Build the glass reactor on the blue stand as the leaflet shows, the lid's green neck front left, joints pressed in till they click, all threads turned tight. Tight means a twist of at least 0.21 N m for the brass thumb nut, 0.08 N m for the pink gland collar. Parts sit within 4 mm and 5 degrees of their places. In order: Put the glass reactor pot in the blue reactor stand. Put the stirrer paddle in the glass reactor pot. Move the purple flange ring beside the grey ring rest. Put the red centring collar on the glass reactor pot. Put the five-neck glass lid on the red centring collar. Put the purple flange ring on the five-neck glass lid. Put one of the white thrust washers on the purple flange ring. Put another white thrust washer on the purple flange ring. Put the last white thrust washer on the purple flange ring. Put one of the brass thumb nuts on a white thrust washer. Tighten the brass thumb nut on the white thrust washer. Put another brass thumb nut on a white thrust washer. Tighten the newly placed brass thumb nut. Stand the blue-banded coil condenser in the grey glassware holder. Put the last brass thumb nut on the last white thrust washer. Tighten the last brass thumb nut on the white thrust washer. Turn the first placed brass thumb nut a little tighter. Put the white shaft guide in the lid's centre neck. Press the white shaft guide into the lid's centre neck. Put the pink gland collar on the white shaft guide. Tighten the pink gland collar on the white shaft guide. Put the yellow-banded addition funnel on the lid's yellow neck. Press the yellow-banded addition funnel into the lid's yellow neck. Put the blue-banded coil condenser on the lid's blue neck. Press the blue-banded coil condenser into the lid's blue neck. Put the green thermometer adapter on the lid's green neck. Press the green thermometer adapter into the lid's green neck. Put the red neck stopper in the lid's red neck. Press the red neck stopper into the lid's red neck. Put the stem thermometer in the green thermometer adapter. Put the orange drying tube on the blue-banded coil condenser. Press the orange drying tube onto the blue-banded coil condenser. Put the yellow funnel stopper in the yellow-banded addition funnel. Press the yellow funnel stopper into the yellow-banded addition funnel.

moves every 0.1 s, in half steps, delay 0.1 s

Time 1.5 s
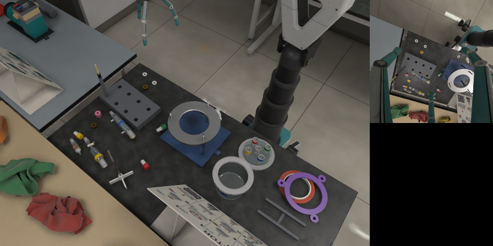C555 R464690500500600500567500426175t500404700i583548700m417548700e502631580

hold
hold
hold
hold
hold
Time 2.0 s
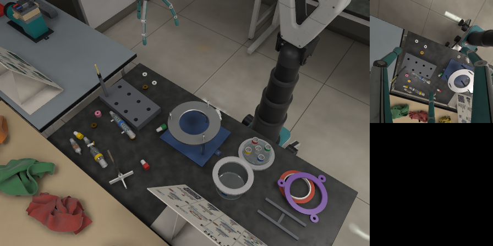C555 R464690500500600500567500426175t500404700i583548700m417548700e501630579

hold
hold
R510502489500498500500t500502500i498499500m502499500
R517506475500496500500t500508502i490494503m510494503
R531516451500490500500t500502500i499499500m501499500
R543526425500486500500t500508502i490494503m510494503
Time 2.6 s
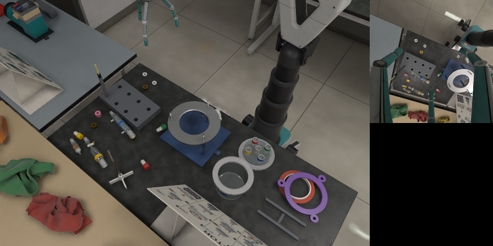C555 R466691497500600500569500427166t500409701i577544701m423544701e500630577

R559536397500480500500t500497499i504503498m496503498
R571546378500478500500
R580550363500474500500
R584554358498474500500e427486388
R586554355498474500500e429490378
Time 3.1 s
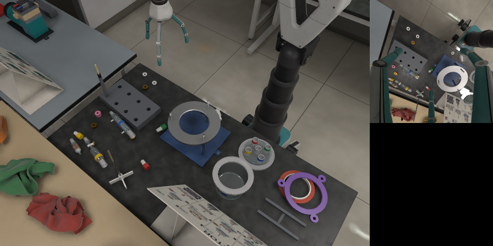C555 R478700473500600501579501439174t500407700i581547699m419547699e486627561

R586554355498474500500e433490362
R584554358498472500500
R584554356498472499500
R584554358498472499500
R586554357498474499500e472516336
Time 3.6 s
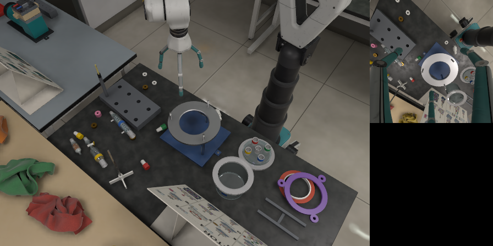C555 R494711445500600501589500454174t500406700i581547699m419547699e474626529

R586554355498472500500
R584554356498472500500
R584554356498472500500
R584554356498474500500
R584554356498474500500e534534337
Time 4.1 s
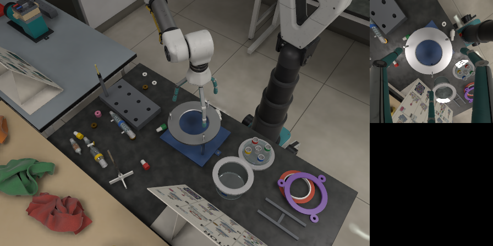C555 R510722416500600501596500472174t500406700i581547699m419547699e473631494

R584554356498474500500
R584554358498472500500
R584554358498472500500
R584554358498472500500
R583552360498474500500
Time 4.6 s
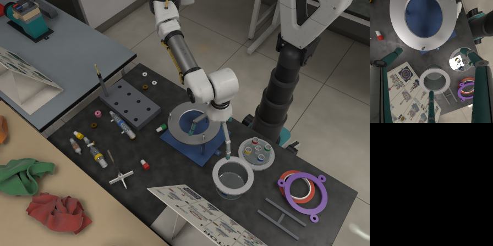C555 R526733388500600501599500490174t500406700i581547699m419547699e485639463

R576548374498476500500
R564540393496480501500
R547532423496486501500
R531526449
R516526473498496500500
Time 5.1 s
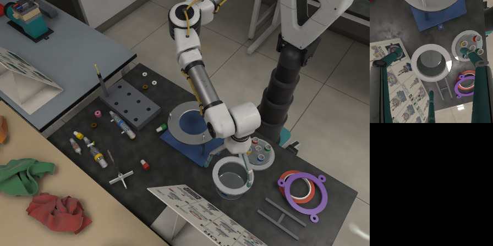C555 R537742368500600501600500503174t500406700i581547699m419547699e499646445

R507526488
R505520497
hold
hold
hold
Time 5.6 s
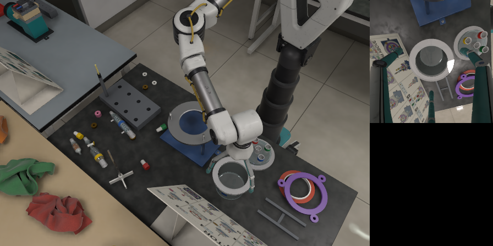C555 R538745366500600500600500503174t500406700i581547699m419547699e501648443

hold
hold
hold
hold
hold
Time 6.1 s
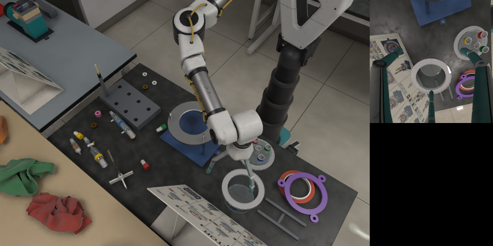C555 R538745366500600500600500503174t500406700i581547699m419547699e501648443

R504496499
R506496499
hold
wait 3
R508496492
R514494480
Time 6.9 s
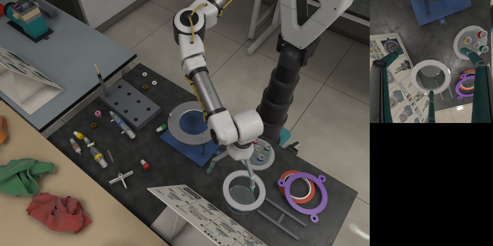C555 R539745366500600500600500503174t500406700i581547699m419547699e501648443

R525490461
R536486444500498500500
R541484432
R543484432498498500500
R534492446
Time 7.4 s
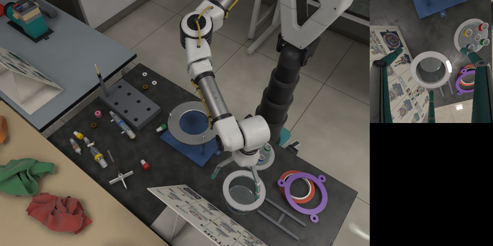C555 R544743357500600501600500504174t500406700i581547699m419547699e510648435

R524502465
R512512483
R506518492
R503516497
hold
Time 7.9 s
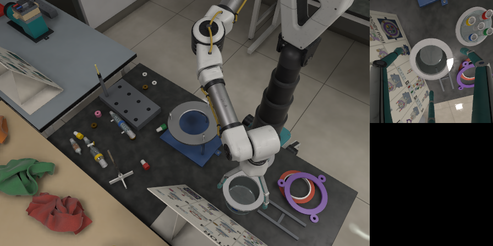C555 R547745351500600500600500504174t500406700i581547699m419547699e515650432

hold
hold
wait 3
R500508502
R499520502500502500500
R499536502
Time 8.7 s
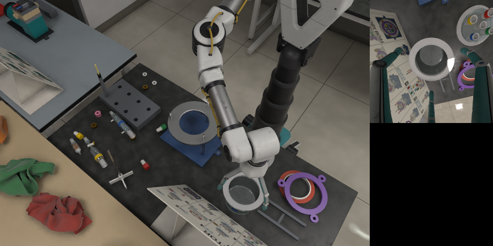C555 R547746351500600500600500504174t500406700i581547699m419547699e515651432

R499544502
R500544502
R502536500
R502520500
hold
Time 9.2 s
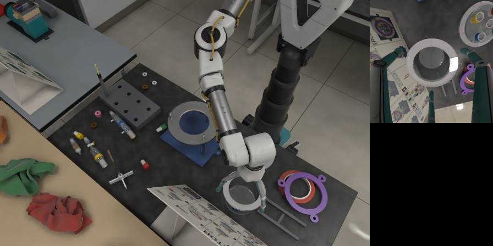C555 R546754351500600500600500503174t500406700i581547699m419547699e517655432

hold
R502500501
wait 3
Rt500502500i498498500m502498500
Rt500504500i496497500m504497500
Rt500504500i496497500m504497500
Rt500504500i496498500m504498500
Rt500504500i496498500m504498500
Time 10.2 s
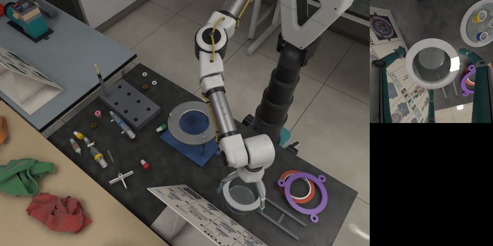C555 R546755351500600500600500504160t500413700i574543700m426543700e517656432

Rt500504500i496498500m504498500
Rt500504500i496498500m504498500
Rt500504500i496498500m504498500
Rt500504500i500499500m504498500
Rt500503499i501500500m499500500
Rt500503499m499500500
Rt500504500
Rt500502500i499500500
Rt500517502i479488503m521488503
Rt500534501i457476502m543475502
Rt500548499i441466498m559466497
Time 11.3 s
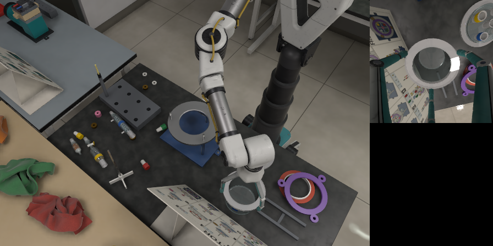C555 R546755351500600500600500504146t500425699i570542700m430542700e517656432

hold
Rt500545499i442464497m558465496
Rm558464496
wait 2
R504486499
R504474501
R502460501
R498446507
R490422519
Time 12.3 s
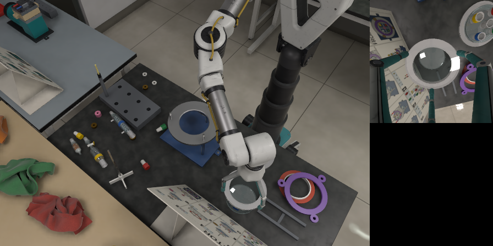C555 R547751352500600500600500504146t500425699i570542700m431542700e516653432

R483406531
R480408536502500500500
R483424533
R493450520i443463497m557463496
R499472511
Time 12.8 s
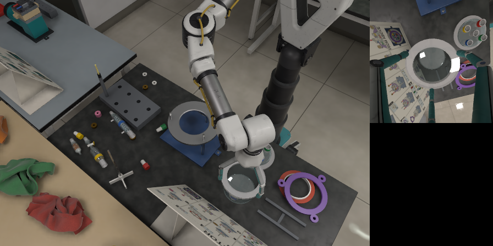C555 R543736357500600500600500504146t500425699i570542700m431542700e507645437

hold
hold
hold
R499484504
R497470511
R489444523
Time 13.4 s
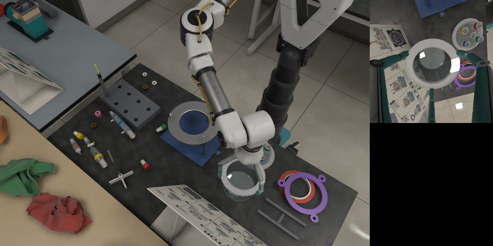C555 R543734358500600500600500504146t500425699i570542700m430541700e506643437

R482418535
R473390550
R466370562e443424551
R459362574e438418565
R457368583
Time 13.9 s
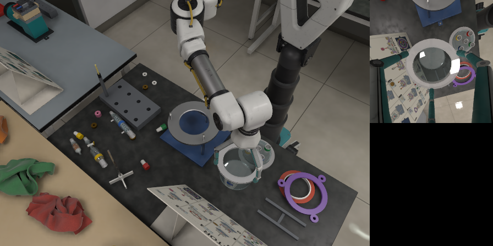C555 R538717366500600500600500503146t500425699i570542700m430541700e496631446

R455392585
R455424585
R451456592
R443476603
R436492615
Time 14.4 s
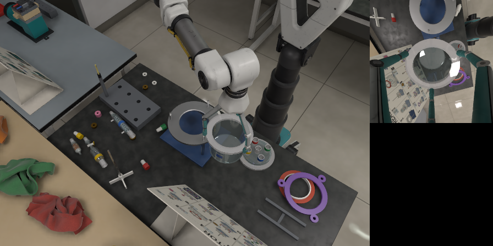C555 R528700383500600500600500503146t500425699i570542700m430541700e484623463

R431504622
R428524627
R430542626i443462497m556462496
R439554614
R448558597
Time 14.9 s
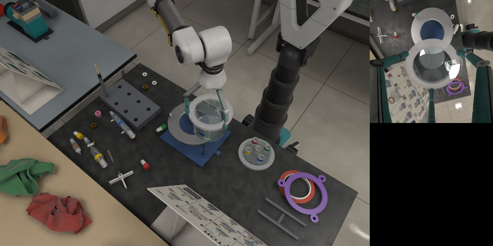C555 R513705407500600500600500504146t500425699i570542700m430541700e474627489

R457558583502498501500e484524595
R462554571e490522583
R471546559e495516563
R481536542
R489530523
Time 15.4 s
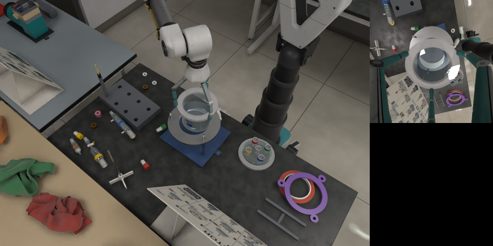C555 R505716422500600500600500504146t500424699i570542700m430541700e472631504

R497526511
R501518504
hold
Ri444462497
hold
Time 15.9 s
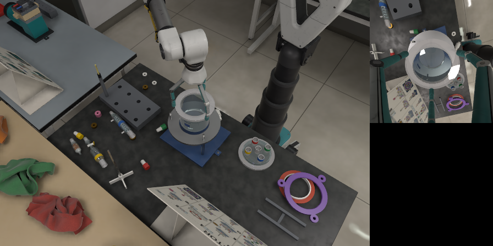C555 R503721424500600501600500504146t500424699i570542700m430541700e472633505

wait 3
R502500501498500499500
R500506502
R499512502
R500518500
R502526500
